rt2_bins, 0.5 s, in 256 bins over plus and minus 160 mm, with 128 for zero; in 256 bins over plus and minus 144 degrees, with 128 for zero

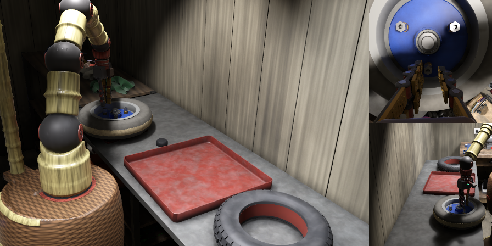R 555 411 143, 0 -1 -100, -93 -36 1, 27. Base. Camera -600 -960 849, 72 55 -42, 62 -78 3

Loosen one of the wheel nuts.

0 128 132 118 128 128 127 203 128 128 128
